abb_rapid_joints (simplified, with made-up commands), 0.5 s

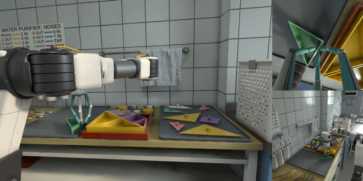R joints 94 39 -86 112 -89 93 -10, 437 -70 42, 0 0 -100, -13 -99 0, 19, tips 0 -16 200, 13 8 199, -14 8 200. Torso joints 303. Base. Camera -361 -464 324, 98 13 -15, 12 -99 -4
MoveAbsJ [93.8,38.6,-86.2,111.6,-89.1,93.3,-9.7], v10, fine, tool0;
g_MoveTo 18.8;
Set_thumb [0.0,-15.9,199.8];
Set_index [13.4,8.1,199.3];
Set_middle [-13.6,8.3,199.6];
Set_torso [303.0];
Set_base [0.0,0.0,0.0];

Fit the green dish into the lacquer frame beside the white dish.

MoveAbsJ [92.9,38.7,-86.8,111.8,-90.2,92.6,-9.6], v30, fine, tool0;
g_MoveTo 15.1;
Set_thumb [0.0,-12.9,199.8];
Set_index [11.4,7.1,199.3];
Set_middle [-11.6,6.3,199.6];
Set_base [0.0,-0.1,0.0];
